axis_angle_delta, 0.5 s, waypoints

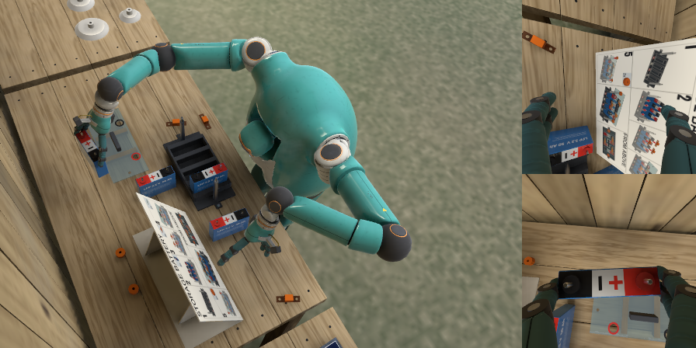R 636 -218 199, 45 6 -89, 15 -99 0, 125, tips 0 -73 145, 12 69 146, -12 69 146. L 372 338 224, 41 11 -90, 91 -2 41, 126, tips 0 81 142, 12 -80 143, -12 -80 143. Base. Camera 704 740 1493, -34 -41 -84, -87 48 11

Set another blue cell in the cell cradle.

right position: -9.6 5.3 2.0; rotation: 0.00 0.01 1.00 35.0; gripper: 11.0; thumb: 0.0 3.0 0.6; index: 0.0 -2.8 0.4; middle: 0.0 -2.7 0.4
left position: -0.1 0.0 0.0; thumb: 0.0 0.0 0.0; index: 0.0 0.0 0.0; middle: 0.0 -0.1 -0.1
base: 0.0 0.0 0.0
